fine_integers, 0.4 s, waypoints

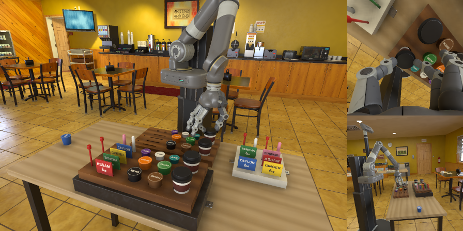R 276 361 107, 0 0 -100, 85 -53 0, 42, tips 0 -33 175, 30 95 176, 0 32 177, -30 95 176. Base. Camera 1004 790 478, -69 -62 -36, -67 74 1
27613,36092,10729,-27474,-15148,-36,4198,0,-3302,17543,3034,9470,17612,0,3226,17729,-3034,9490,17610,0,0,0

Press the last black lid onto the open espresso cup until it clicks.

27610,35972,9761,-27479,-15149,-27,4717,0,-3615,17573,3034,9444,17622,0,3542,17762,-3034,9534,17585,-10,1,3
